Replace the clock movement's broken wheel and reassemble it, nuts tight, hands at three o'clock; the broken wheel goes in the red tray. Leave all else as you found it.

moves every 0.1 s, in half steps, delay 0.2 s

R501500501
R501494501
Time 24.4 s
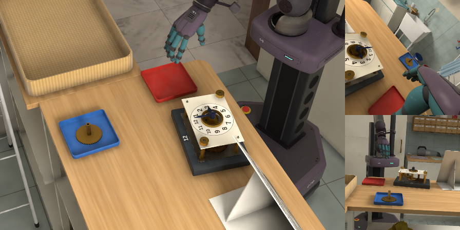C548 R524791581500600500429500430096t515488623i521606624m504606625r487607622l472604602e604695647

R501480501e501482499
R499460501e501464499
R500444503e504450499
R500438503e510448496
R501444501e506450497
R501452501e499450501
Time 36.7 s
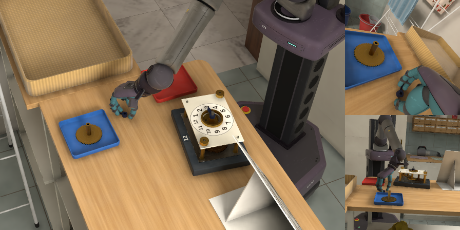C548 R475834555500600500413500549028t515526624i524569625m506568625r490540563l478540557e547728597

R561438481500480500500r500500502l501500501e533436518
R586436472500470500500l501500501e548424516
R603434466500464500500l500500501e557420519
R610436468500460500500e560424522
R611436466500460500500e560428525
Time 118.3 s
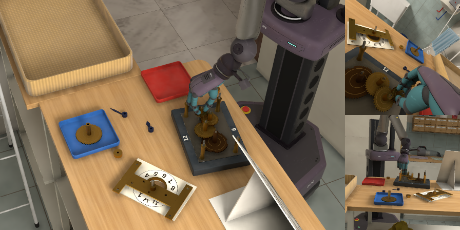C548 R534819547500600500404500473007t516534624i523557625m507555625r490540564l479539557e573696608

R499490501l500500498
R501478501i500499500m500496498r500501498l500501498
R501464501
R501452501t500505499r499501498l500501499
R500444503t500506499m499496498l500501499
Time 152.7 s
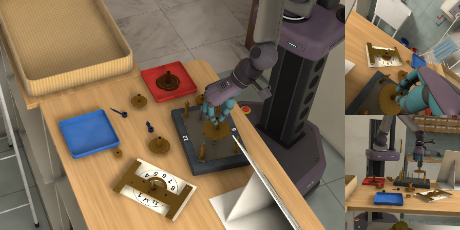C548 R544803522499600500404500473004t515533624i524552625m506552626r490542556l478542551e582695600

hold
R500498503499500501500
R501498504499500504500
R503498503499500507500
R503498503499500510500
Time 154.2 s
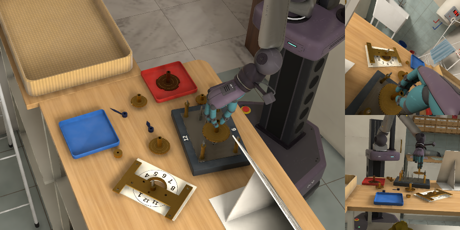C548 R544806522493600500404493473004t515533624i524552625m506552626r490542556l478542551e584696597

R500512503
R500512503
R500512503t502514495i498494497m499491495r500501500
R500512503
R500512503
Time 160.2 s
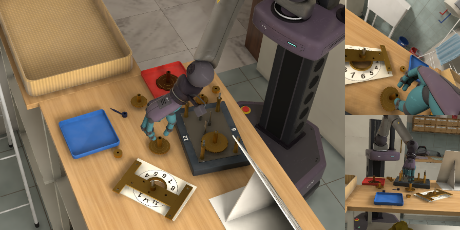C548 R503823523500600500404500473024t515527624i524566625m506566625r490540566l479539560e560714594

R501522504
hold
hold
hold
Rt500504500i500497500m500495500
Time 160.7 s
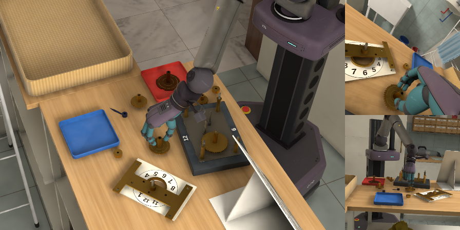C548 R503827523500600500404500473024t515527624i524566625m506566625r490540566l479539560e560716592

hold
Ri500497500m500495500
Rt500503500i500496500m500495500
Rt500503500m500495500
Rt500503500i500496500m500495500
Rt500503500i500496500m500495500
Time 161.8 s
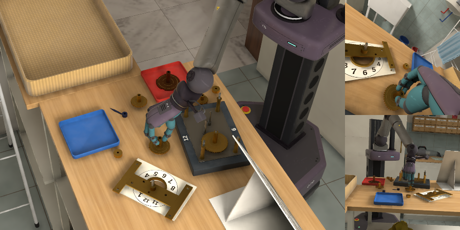C548 R503827523500600500404500473009t515531624i524555625m507556625r490540566l479539560e560716592

Rt500506499i499499499m500498499
Rt501511497i498497498m499496498r500500497l501500497
R500498503t501510497
R500494503i499496498m500495498r500500497
R500490503i499495498m500495498r500500497l501500497
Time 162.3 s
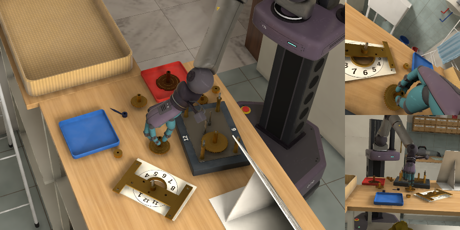C548 R503828523500600500404500473006t515534624i524553625m506556625r490540564l479539558e560716592

R501480501
R506468503t500508498r500500497l500500498
R523450508r500500497l500500498
R543436514t500509497m500495498l500501498
R564426520t500511497i499494498m500494498r500501498l500501498
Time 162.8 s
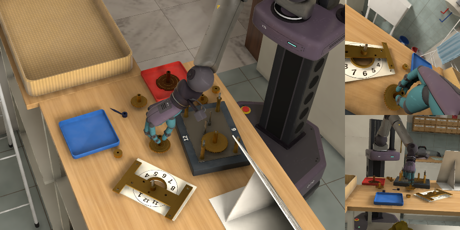C548 R504824523500600500404500473005t515534624i524553625m506555624r490540560l479539554e561713594

R578422523t500512496m500494497
R584422526t500513496m499493497r500501498l500501499e550436543
R588426527r499501499e550442546
R592440529r499501499l500501499
R595458529
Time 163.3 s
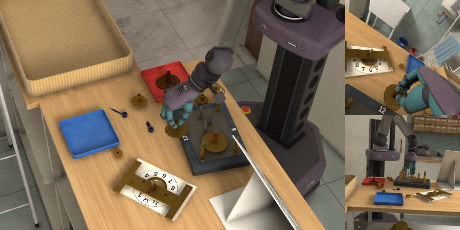C548 R519808527499600500404499473004t515535624i524553625m506555625r490541557l479540552e572699602

R582480524
R562496519i498494497m500492496r500502499l500501500
R536504512
hold
R504500504
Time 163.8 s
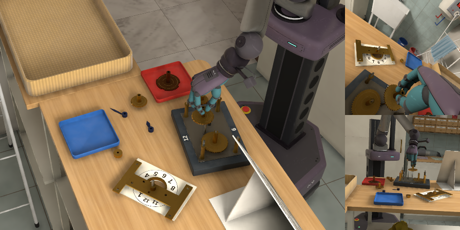C548 R536802532499600500404499473004t515535624i524553625m506555625r490543556l478542551e581692607

hold
hold
hold
hold
R501500501504500504500
R504500501507500510500
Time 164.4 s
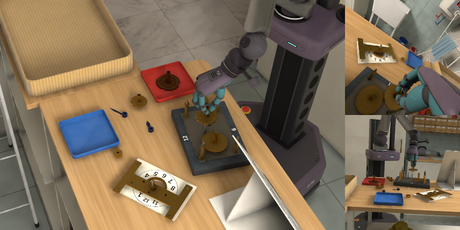C548 R537802532500600500404500473004t515535624i524553624m506555625r490543556l478542551e581692607

R504504501
R503508503
R500510503501500501500
R500512503
R500512503t499512496i498495498
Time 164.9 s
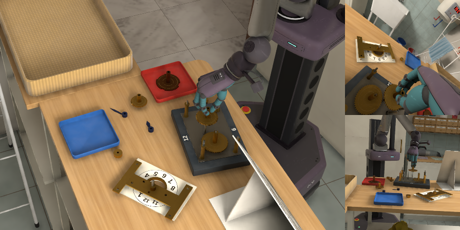C548 R538804532495600504404497473004t515535624i524553624m506555625r490543556l478542551e582693604

R500512503
R500512503
R500512503
R500512503
R500512503
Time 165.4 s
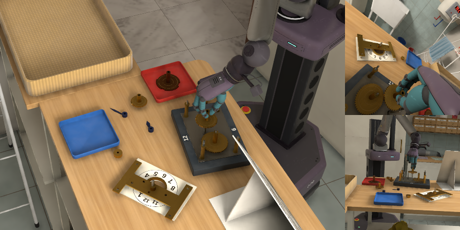C548 R538807532495600504404497473004t515535624i523553625m506555625r490543556l478542551e581694602

R500512503
R500512503
R500512503
R500512503
R500512503
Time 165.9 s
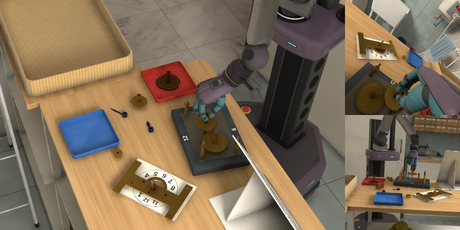C548 R538810532495600504404497473004t515535624i523553625m506555625r490543556l478542551e581696600

R500510503
R500510503m500491495
R500512503
R500512503
R501512501
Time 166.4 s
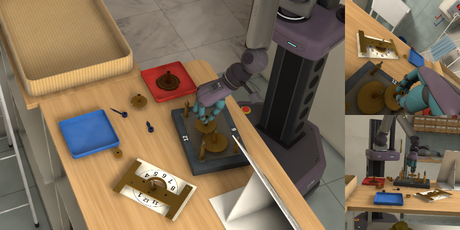C548 R538813532495600504404496473004t515535624i523553624m506555625r490543556l478542551e580697598

R501512501t499512496i499496499
R500512503
R500512503
R500512503
R500512503
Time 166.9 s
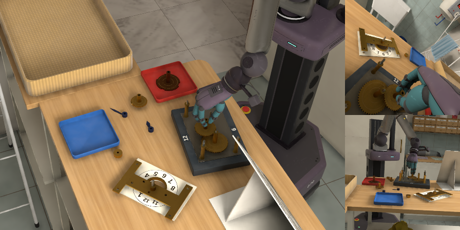C548 R538817532495600504404497473004t514535624i523553625m506555625r490543556l478542551e580698596

R500508503
hold
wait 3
Rt499507498i500497499m500494497
Rt500501500i500499500m500499500
Rt500498500i500502500m500502500
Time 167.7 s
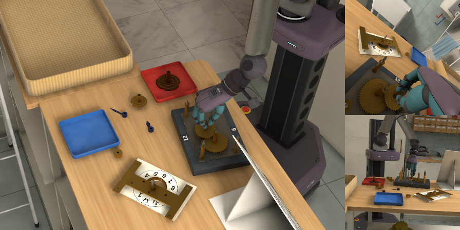C548 R538818532495600504404496473004t514535624i523553625m506555625r490543556l478542551e580699595

Rt500496500i500504500m500504500
Rt500492500i501511500m500509500r500499501l500499501
Ri500512500m500510500r500500503l500500503
Rt501497500i500508500m500507500r500499504l500499504
Rm500502500r500497505l501498506
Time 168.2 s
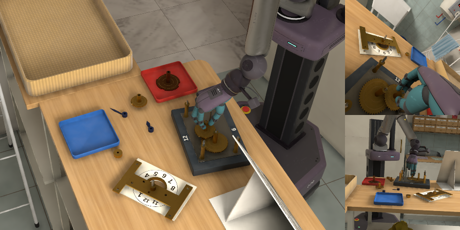C548 R538818532495600504404497473018t514528624i524561625m506562625r490543557l478542552e580699595

R500494503r500498506
R500480503l500500502e496494513
R500462503r500500502l500500502
R499440504r500500502
R487434513
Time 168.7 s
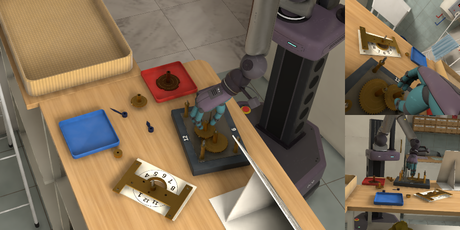C548 R538817532495600504404496473024t515527624i524566625m506566625r490540564l478540558e579698597

R458442532499500499500
R429462553
R409480568497500497500
R402492572
R400502573497500497500e464500537
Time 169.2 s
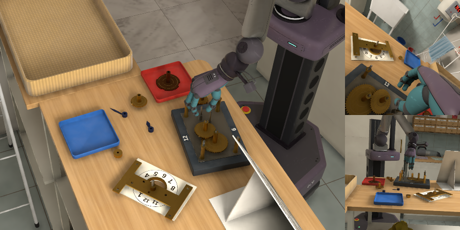C548 R530806538496600503404497473024t515527624i524566625m506566625r490540566l478540559e579693607

R402512572e458508532
R403526570497500497500
R405536569
R407544569
R409548568499502499500
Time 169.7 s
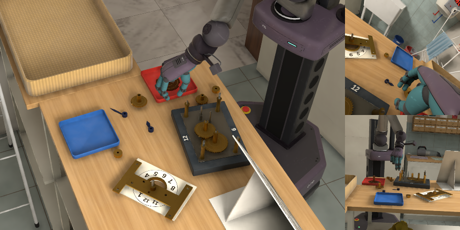C548 R506809554498600502404499473024t515527624i524566625m506566625r490540566l478540559e570695613

R412548565497500497500
R422548560
R441546546e453534505
R464540529
R485524513
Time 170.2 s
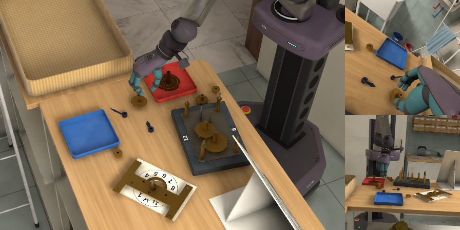C548 R489819567500600501404500473024t515527624i524566625m506566625r490540566l478540559e559702615

R494508506
hold
hold
hold
R501512501
